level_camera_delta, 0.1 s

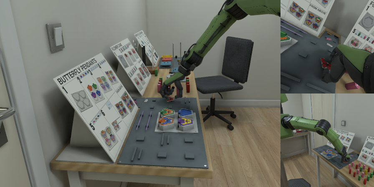R 130 412 1090, -2 99 -14, -98 1 21, 18, tips 17 24 107, 17 70 108, 7 44 75, -10 41 66. Base. Camera 421, -2 32 95, 100 6 0

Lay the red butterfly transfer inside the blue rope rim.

R500507500500500500501t499500500i500500500m500500499r500500500 B500500500
